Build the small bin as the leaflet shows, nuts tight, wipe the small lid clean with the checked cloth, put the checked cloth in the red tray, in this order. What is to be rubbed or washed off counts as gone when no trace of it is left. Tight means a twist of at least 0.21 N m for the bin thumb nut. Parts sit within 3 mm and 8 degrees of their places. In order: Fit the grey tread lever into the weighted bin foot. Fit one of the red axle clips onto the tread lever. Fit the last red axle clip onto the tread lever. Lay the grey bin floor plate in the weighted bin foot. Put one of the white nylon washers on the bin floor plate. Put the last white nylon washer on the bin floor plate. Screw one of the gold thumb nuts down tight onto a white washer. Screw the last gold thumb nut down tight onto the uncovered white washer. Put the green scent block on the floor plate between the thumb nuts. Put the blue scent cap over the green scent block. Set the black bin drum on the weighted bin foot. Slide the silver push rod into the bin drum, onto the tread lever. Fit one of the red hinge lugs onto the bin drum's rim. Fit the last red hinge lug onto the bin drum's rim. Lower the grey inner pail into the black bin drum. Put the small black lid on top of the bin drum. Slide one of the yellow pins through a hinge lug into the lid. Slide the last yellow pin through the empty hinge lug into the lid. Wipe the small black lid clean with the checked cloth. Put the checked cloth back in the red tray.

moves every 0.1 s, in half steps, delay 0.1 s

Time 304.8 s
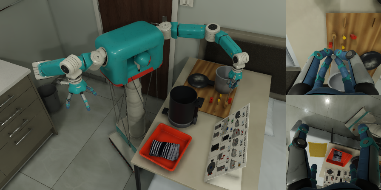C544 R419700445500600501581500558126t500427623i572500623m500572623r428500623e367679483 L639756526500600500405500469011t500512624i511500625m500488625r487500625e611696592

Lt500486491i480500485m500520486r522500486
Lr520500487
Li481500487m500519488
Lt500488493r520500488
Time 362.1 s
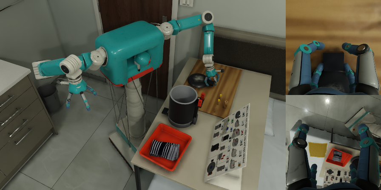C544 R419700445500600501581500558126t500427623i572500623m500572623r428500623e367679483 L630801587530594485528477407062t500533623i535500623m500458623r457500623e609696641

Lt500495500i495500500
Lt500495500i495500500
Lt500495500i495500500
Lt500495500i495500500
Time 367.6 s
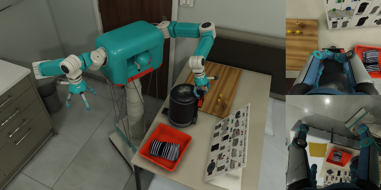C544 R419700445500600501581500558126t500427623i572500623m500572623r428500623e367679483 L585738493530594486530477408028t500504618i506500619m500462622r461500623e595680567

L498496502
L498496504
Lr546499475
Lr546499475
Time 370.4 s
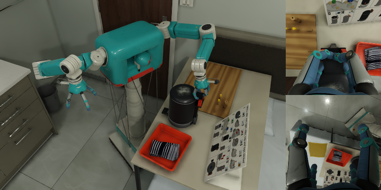C544 R419700445500600501581500558126t500427623i572500623m500572623r428500623e367679483 L585745493524596489530482406028t500504618i506500619m500462622r461500622e595683567

L500510502r546499475
L500508502r546499475
L500504502500502502500r546499475
Lr546499475
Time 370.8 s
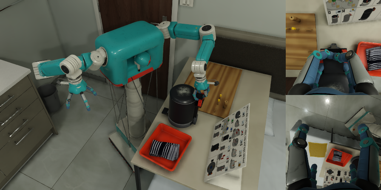C544 R419700445500600501581500558126t500427623i572500623m500572623r428500623e367679483 L585747493523597490530483406028t500504618i506500619m500462622r461500622e595684566

Lr546499475
L498496502500500498500r546498475
Lr546498475
Lr546498475
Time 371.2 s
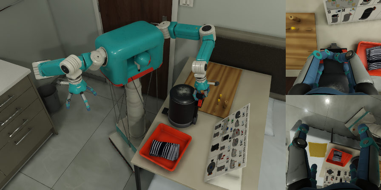C544 R419700445500600501581500558126t500427623i572500623m500572623r428500623e367679483 L585747493523597490530483406028t500504618i506500619m500462622r461500622e595684566

L498498502t500489492i481500486m500526492r527499492
Lt500499500i499500500m500501500r501500500
Lt500501500i501500500m500499500r499500500
Lt500503500i502500500m500498500r498500500
Lt500503499i502500499m500498500r498500500
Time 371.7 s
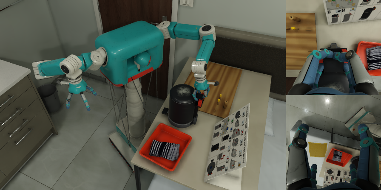C544 R419700445500600501581500558126t500427623i572500623m500572623r428500623e367679483 L585747493523597490529483406032t500506619i509500620m500460623r458500623e595684566

Lt500513502i512500501m500493500r494500500
Lt500525504i527500503m500483500r483500500
Lt500535505i535500504m500475500r472500499
Lt500530503i530500502m500482500r482500500
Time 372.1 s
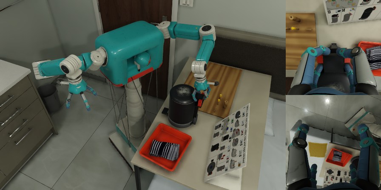C544 R419700445500600501581500558126t500427623i572500623m500572623r428500623e367679483 L585747494523597490529483406061t500523622i524500622m500449623r448500623e595684566

Lm500493500r494500500
Lt500509499i509500499m500503500r500500499
Lm500506500
Li502500500m500507500
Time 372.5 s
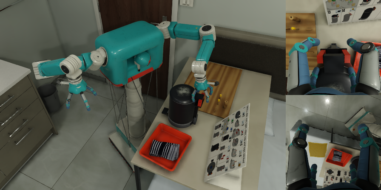C544 R419700445500600501581500558126t500427623i572500623m500572623r428500623e367679483 L585747493523597490529483406096t500548623i548500623m500439623r437500623e595684566

Lt500501500m500507500
Lm500507500
Lm500507500
Lr501500500
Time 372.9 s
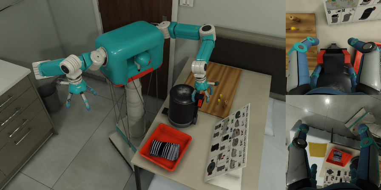C544 R419700445500600501581500558126t500427623i572500623m500572623r428500623e367679483 L585747493523597490529483406089t500549623i549500623m500447623r437500623e595684566

hold
hold
hold
Lr500500501
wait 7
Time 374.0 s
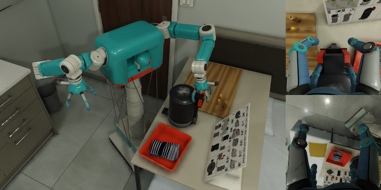C544 R419700445500600501581500558126t500427623i572500623m500572623r428500623e367679483 L585747493523597490529483406086t500550623i549500623m500450623r438500624e595684566

hold
hold
Lr500500499
hold
hold
hold
hold
hold
hold
Lr500500501
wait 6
Lr499500500
hold
hold
hold
Lr500500499
hold
L498488502
L498468502
L500454500
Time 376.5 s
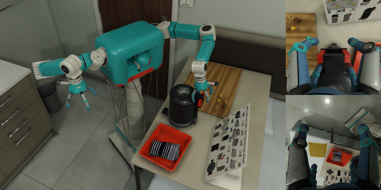C544 R419700445500600501581500558126t500427623i572500623m500572623r428500623e367679483 L585747494523597490529483406086t500550623i549500623m500450623r438500623e595684566

L500450500r503500500
L498460500r505500501
L498480502r507500501
Lr507500500
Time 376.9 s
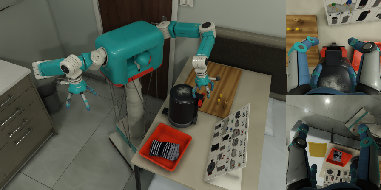C544 R419700445500600501581500558126t500427623i572500623m500572623r428500623e367679483 L585738493523597490529483406086t500550623i549500623m500450623r440500623e595680567

Lr507500500
Lr507500500
L507486509500500502500t500494500i492500500m500508500r506500500
L520466522503500506500t500490500i488500500m500512500r512500500
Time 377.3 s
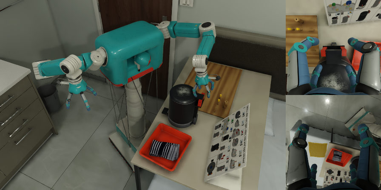C544 R419700445500600501581500558126t500427623i572500623m500572623r428500623e367679483 L585737494523597490529483406086t500550623i549500623m500450623r448500623e595680567

L538470541503500508500i488500500m500512500r512500500
L554498559503500508500t500489500i488500500m500512500r512500500
L565526570505500508500t500489500i488500500m500512500r512500500
L567540572505500508500t500488500i487500500m500512500r512500500
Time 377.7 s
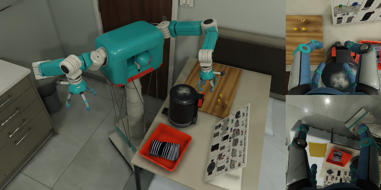C544 R419700445500600501581500558126t500427623i572500623m500572623r428500623e367679483 L594735504518598492530487406059t500537623i535500623m500464623r461500623e603680580

L565548570503500508500t500489500i494500500m500510500r512500500
L563550568503500508500t500495500i494500500m500505500r507500500
L561552567503500506500t500496500m500504500r505500500
L560556565503500506500t500497499i495500499m500504499r504500499
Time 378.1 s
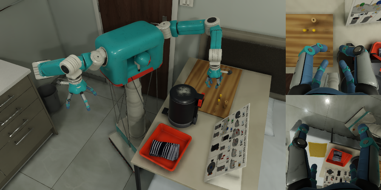C544 R419700445500600501581500558126t500427623i572500623m500572623r428500623e367679483 L607744517512599494531491405038t500526623i527500623m500474623r472500623e608684591

L560558563503500506500t500491497i487500495m500513495r512500496e515520553
L558560563503500506500t500498499i496500499m500504499r504500499
L556564561503500506500t500501501i503500501m500498501r500500501
L554566559503500506500t500504502r496500502
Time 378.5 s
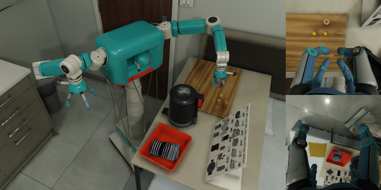C544 R419700445500600501581500558126t500427623i572500623m500572623r428500623e367679483 L619757531508600496531494405024t500520621i517500621m500482621r480500621e612689603

L552572555503500506500
L547576552503500506500
L538576543503500506500
L527574528503500506500m500499500
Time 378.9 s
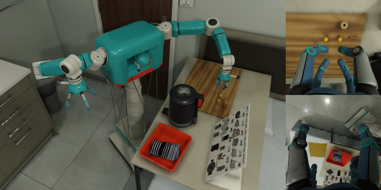C544 R419700445500600501581500558126t500427623i572500623m500572623r428500623e367679483 L631773543503600498531497405033t500524623i524500623m500477623r477500623e614696610

L513554515502500504500
L505524506
hold
hold
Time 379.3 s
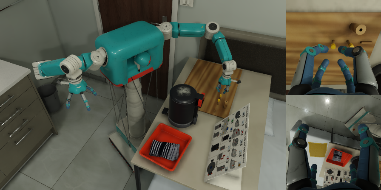C544 R419700445500600501581500558126t500427623i572500623m500572623r428500623e367679483 L635785547500600500531500405034t500524623i524500623m500476623r477500623e614702609

hold
hold
L498514502
L498532504
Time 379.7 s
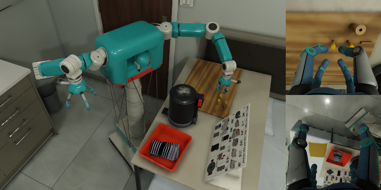C544 R419700445500600501581500558126t500427623i572500623m500572623r428500623e367679483 L634785547500600500531500405034t500524623i524500623m500476623r477500623e614702609

L498542504
L500538500
L498530500
L498520502
